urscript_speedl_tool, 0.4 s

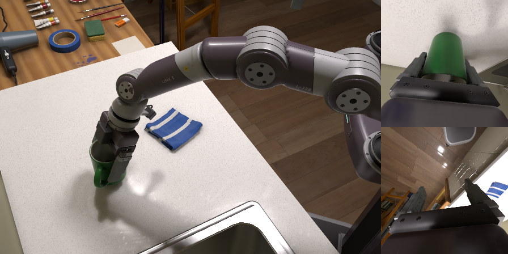R 322 578 985, 0 100 0, -29 0 -96, 94. L -162 787 560, -35 91 -24, 56 0 -83, 83. Camera 857, 4 76 65, 100 -5 0

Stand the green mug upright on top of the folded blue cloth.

speedl(in_tool([0.001, -0.001, 0.000, 0.00, 0.00, 0.00]), a=5) # right
rq_move(0) # right
speedl(in_tool([0.141, -0.042, -0.121, 0.00, 0.00, 0.00]), a=5) # left
rq_move(56) # left
